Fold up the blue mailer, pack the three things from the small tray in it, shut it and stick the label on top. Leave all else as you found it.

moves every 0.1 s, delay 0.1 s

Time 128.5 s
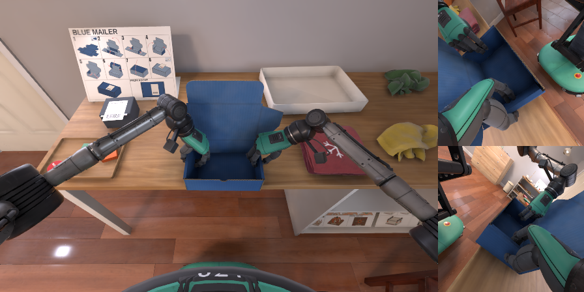C552 R541634336484599503402484493004t516539623i522558623m506558622r489545557l478542551e602584265 L483634337462593500407462500023t515469623i524431625m506430624r490459560l478460555e421578280 E500549

Lt502481494i499512497m500506498r500500499l500499499
L499503502t502481494i499513497m500508498r500500499
Lt502480493i498514496m499509497r500500499
L499503502t502479492i498515496l501500499
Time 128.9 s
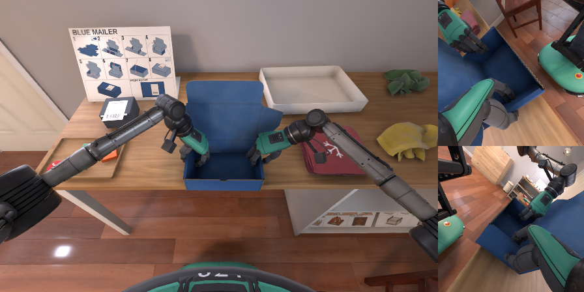C552 R541634336484599503402484493004t516539623i522558623m506558622r489545557l478542551e602584265 L482634337464593500407464500022t516468623i524431626m507430624r490458559l478459554e420578280 E500549

L499503502t502478492m499510497r500499499
L498503502t503477491i498515496
Lt503476491i498515496m500510497r500499499l500500499
Lt503475490i498516495m500510496r500500499
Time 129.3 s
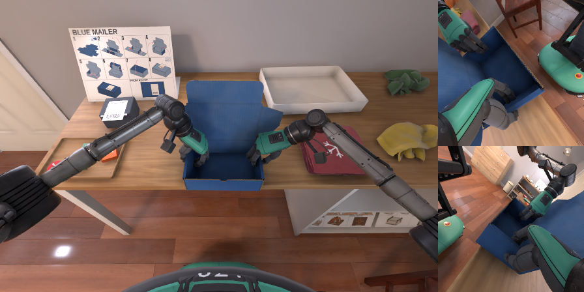C552 R541634336484599503402484493004t516539623i522558623m506558622r489545557l478542551e602584265 L482634337464593500407464500020t515467623i523433626m506431624r490458558l479459553e420578280 E500549

L499503502500500500500
Lt504474489i498516495m500510496r500500499l500499499
Li498516495m500510497
Lt504476489i499516495r500499499
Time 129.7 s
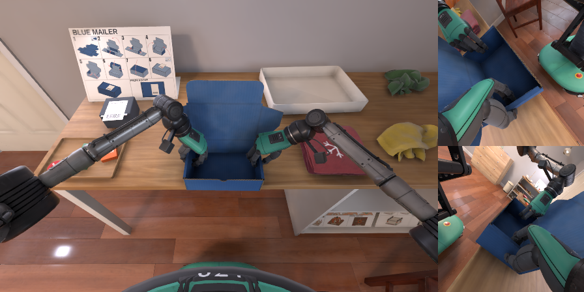C552 R541634336484599503402484493004t516539623i522558623m506558622r489545557l478542551e602584265 L481634338464593500407464500011t515462622i523437625m506437622r490458557l478459552e420578279 E500549

Lt504475489r500499499
L503503501499500500500i499513496m500506498
Lt504475489
Lt503474488i497514495m499506498
Lm499506498
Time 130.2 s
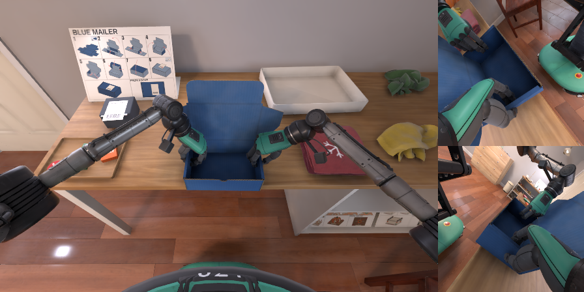C552 R541634336484599503402484493004t516539623i522558623m506558622r489545557l478542551e602584265 L481634338464593500407464500006t515462622i523441625m506440622r490457556l478458551e420578279 E500549

hold
L502505503t504473488
L501507504
L500509504
L500512504
L500513504
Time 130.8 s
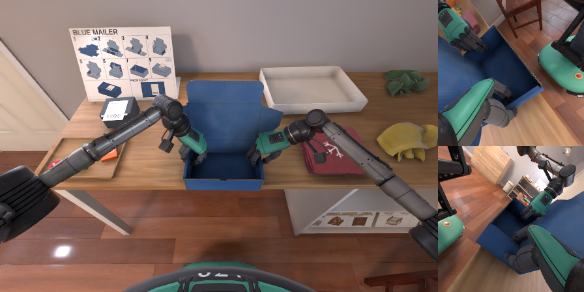C552 R541635337484599503402484493004t516539623i522558623m506558622r489545557l478542551e602584265 L481634338464593500407464500006t516462623i523441624m506441622r490457556l478458551e420578280 E500549

L500513503i498514495m500506498
L499512503500500499500
L498511503500500495500
L497511503499500490500
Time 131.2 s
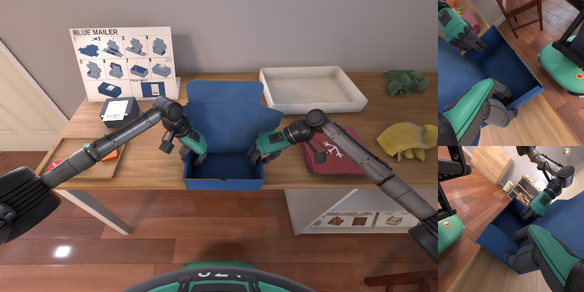C552 R541635337484599503402484493004t516539623i522558623m506558622r489545557l478542551e601584266 L481635338467594500406467500005t516463623i522443624m506442621r490457556l478458551e419579279 E500549

L496510503499500486500
L495510503500500482500
L495510503500500480500
L496511503499500480500
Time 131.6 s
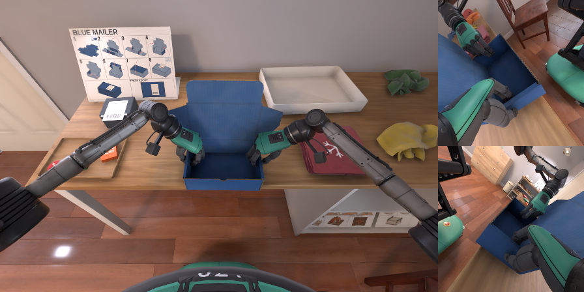C552 R541635337484599503402484493004t516539623i522558623m506558622r489545557l478542551e601584265 L481635338490600501400490500004t516463623i522444624m506443621r490456556l478458551e414581273 E500549

L495512503499499482500t503472486r500501499
L495513503498498485500t503471486
L495513503498498489500r500501499
hold
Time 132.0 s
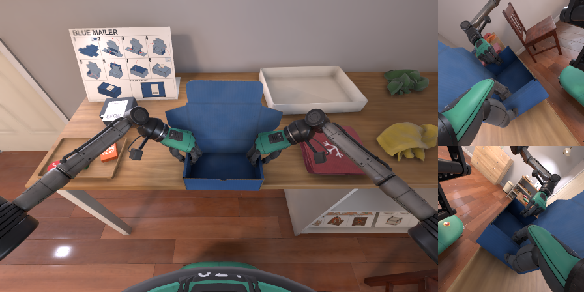C552 R540635337484599503402484493004t516539623i522558623m506558622r489545557l478542551e601584266 L481634339513599502401513502005t517464623i522445624m506444621r490455557l478458551e412583268 E500549

L497514503497498497500
hold
hold
hold
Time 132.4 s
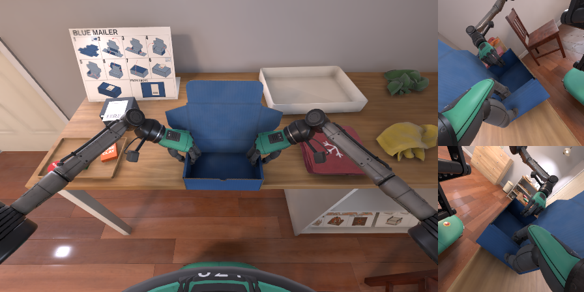C552 R540635337484599503402484493004t516539623i522558623m506558622r489545557l478542551e601584266 L481634339516599503401516502005t517464623i522445624m506444621r490455558l478458551e412583268 E500549

L497516503
L497518502
hold
L497518502
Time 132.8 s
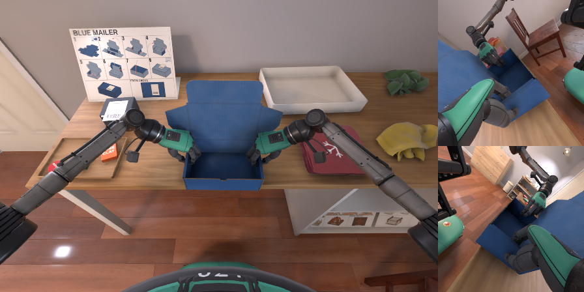C552 R540635337484599503402484493004t516539623i522558623m506558622r489545557l478542551e601584266 L481635339516599503401516502005t517464623i522445624m506444621r490455558l478458551e412584268 E500549

R499519497 L497519502
hold
hold
R500512501497500500500 L497512506496499500500
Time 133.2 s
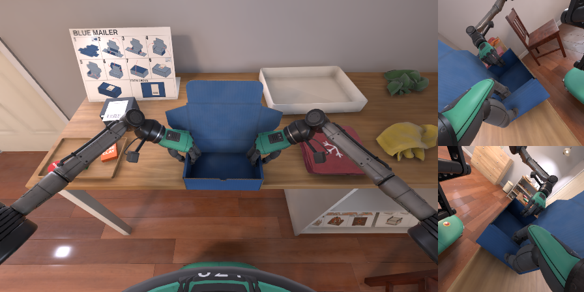C552 R540635337484599503402484493004t516539623i522558623m506558622r489545557l478542551e601584266 L481635339516599504401516502004t517464623i522445624m506444621r490455558l478458551e412584268 E500549

R500506507498499499500t502524489i500495498m500497499 L498507510498499502500t501475489i499509496m500501499l500500499
R500505514498499500500t502521491i500496498m500498499 L498506516t501479491i499508497m499500500
R500505518498499501500t501518493 L499506518t500481493i500507497m500499500
R500505518t501516494i499496499m499498499 L499506517t500483494i499507497
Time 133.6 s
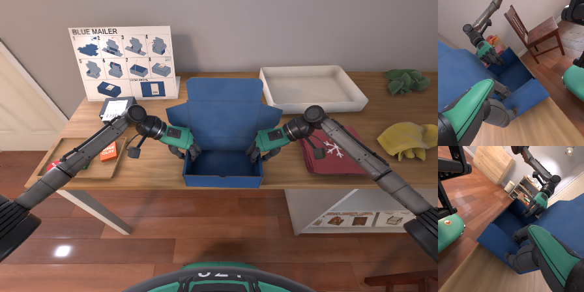C552 R541634340484599502402485491005t517540623i523561624m506559623r489545557l478542551e599583268 L480634343513599503401513502005t517463623i523444624m505442622r490455557l478458551e414583270 E500549

R500506516498500500500t500514495 L499506514498497499500t500484494i499506497
R499506513498500500500t500513495m500499499 L500506511t500486494
R499506509 L500507508t500486495i499506498
R499506505t500513495i500497499 L499507506m500499500
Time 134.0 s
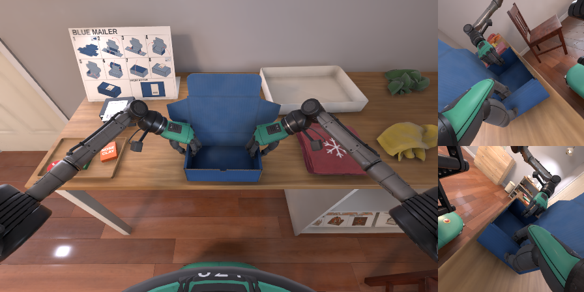C552 R541634345485599502402485490006t517540623i522561624m506560622r489545557l478542551e595582273 L481634347513599503401513500006t517463623i523443624m506441622r490455557l478458550e417582273 E500549

Rt500512495 Lt500486495m500498501
Li499505498
R500506502
Lt500487495 B500501500
Rm500499500 B500508500
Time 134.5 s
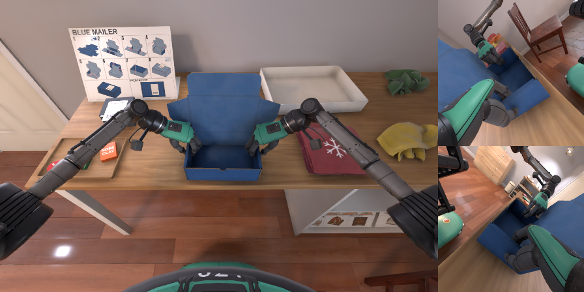C552 R541634346485599502402485490006t517540623i523561624m506560622r489545557l478542551e595582273 L480634347513599504401513500007t517463623i523443624m506440623r490455557l478458550e417582273 E500549

B500520500
Lt500486496i499507498m500501500 B500534500
Ri500498499 B500543500
B500547501
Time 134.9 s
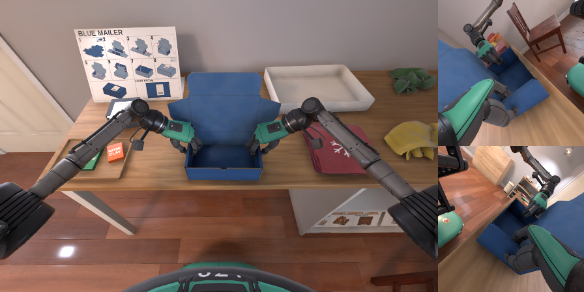C552 R541634346484599502402484490006t517539623i523560624m506560623r489545557l478542551e594582273 L480634347513599503401513500006t517463624i523443625m506440623r490455557l478458550e416582273 E500549

L495507499t500486495i499508497m500501500 B500545501
L499507499 B500538500
Lt501487495 B500525500
B500511500
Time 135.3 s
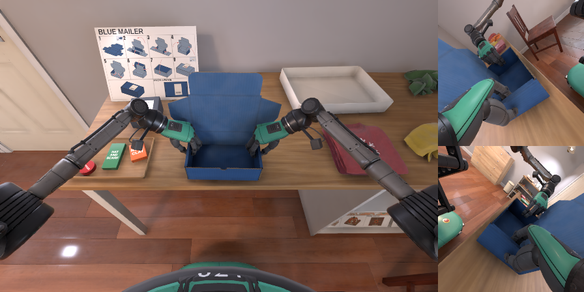C552 R542634346485599502402485490006t517539623i523560624m506560623r489544556l478542551e596582273 L481634347514599504401514500006t517462624i523443625m506440623r490455557l478458550e419582273 E500549

hold
hold
Rt500513495i500496499m500498499 Lt501486495
Lr500501499
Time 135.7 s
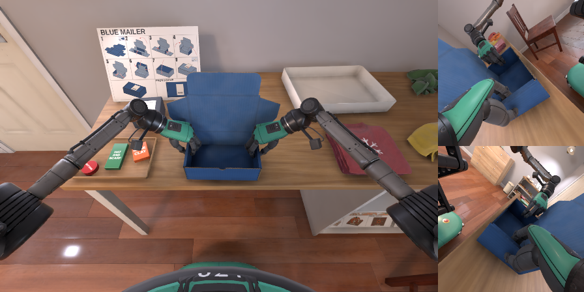C552 R540634346484599502402485490006t517540623i523561624m506560623r489545557l478542551e595582273 L480634347514599504401514500006t517463624i523444625m506441623r490455556l478458550e417582273 E500549

hold
Ri499496499
hold
hold
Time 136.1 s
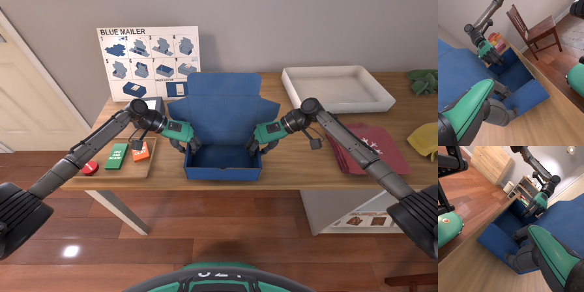C552 R541634346484599502402485490006t517540623i523561624m507560623r489545557l478542551e595582273 L480634347514599503401514500006t517463624i523444625m506441623r490455556l478458550e417582273 E500549

R500501501500500500500 L500501501500500500500t502485495
hold
Ri500495499
hold
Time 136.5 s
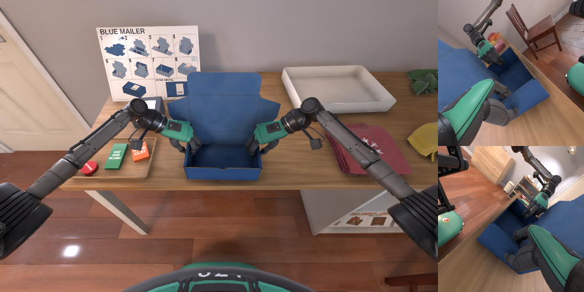C552 R541634345485599502402485490006t517540623i523561624m507560623r489544557l478542551e595582272 L480634347513599504401513500006t517463624i523443625m506441623r490456556l478458550e417582272 E500549

hold
R500500500500500500500m499497499 L500500500500500500500
Ri499495498
hold
Rm500497499
Rt500511496 Lt501488496
Rt500505499i500498500m500499500 Lt500495499i500503499
R499500500499500501500t500499500i500501500m500501500 L501501500499500499500t500501500i500499500m500499500
Rt500499500 Lt500501500
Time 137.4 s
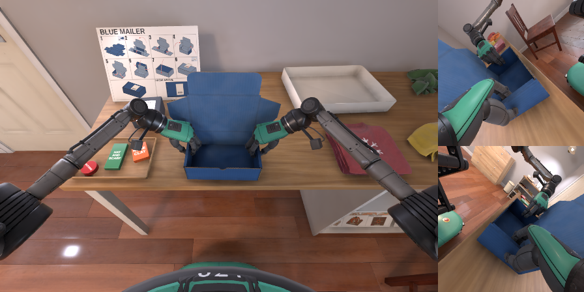C552 R541634345485599502402485490006t517539623i523561624m506560623r489544557l478542551e595582272 L480634347513599504401513500007t517463624i523442625m506441623r490456556l478458550e417582273 E500549

Rt500499500i500502500m500502500 Lt500501500i500498500m500498500
Rt500498499i500503500m500503500 Lt500502500i500498500m500497500
Rt500495499i500505500m500505500r500500501 Lt500505500i500495500m500495501r500500501
Rt499484500i500510500m500511501r500500503l500499501 Lt499514499i500489500m500488501r500500504l500500503
